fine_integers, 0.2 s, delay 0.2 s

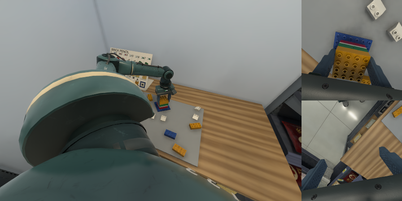R 344 -104 388, 0 0 -100, 0 100 0, 110. L 406 482 75, -1 -1 -100, -96 27 0, 63. Base. Head 60 43. Camera 68 70 573, 36 63 -68, 87 -50 0
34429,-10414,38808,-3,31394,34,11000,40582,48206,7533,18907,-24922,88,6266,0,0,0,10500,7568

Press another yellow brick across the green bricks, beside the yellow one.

34636,-10229,38733,0,31416,4,11000,40597,48202,6585,18858,-24881,63,5323,0,2,1,10478,7568
